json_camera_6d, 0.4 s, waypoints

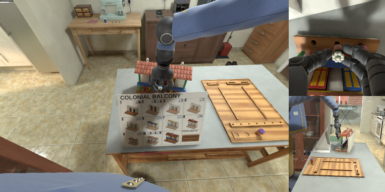R 96 -43 758, 3 54 84, -98 -16 14, 18, tips 0 -21 176, 15 20 178, -15 20 178. Base. Camera 1480, 0 -65 -76
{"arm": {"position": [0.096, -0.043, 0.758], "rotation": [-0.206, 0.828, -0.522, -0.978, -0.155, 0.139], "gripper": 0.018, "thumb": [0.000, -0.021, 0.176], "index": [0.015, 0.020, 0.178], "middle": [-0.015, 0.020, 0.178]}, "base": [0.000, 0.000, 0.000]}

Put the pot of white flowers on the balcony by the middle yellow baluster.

{"arm": {"position": [0.104, -0.022, 0.824], "rotation": [-0.198, 0.833, -0.517, -0.980, -0.152, 0.130], "gripper": 0.004, "thumb": [0.000, -0.014, 0.174], "index": [0.015, 0.014, 0.176], "middle": [-0.015, 0.015, 0.176]}, "base": [0.000, 0.001, 0.000]}
